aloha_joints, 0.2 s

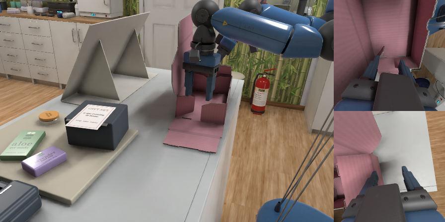R joints -28 6 99 -13 -82 27, 523 -38 102, 45 -2 -89, 0 -100 2, 69. L joints -1 14 89 -1 -103 -101, 521 208 81, 0 1 -100, -98 20 0, 56. Torso joints 845. Base. Camera 379 935 381, 28 -85 -44, -95 -33 3
[-0.021, 0.253, 1.546, -0.014, -1.804, -1.758, 0.59, -0.488, 0.104, 1.732, -0.231, -1.429, 0.468, 0.73, 0.845, 0.000, 0.000, 0.000]

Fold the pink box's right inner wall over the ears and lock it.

[-0.011, 0.261, 1.497, -0.007, -1.798, -1.867, 0.65, -0.485, 0.114, 1.722, -0.216, -1.422, 0.471, 0.75, 0.844, 0.000, 0.000, 0.000]
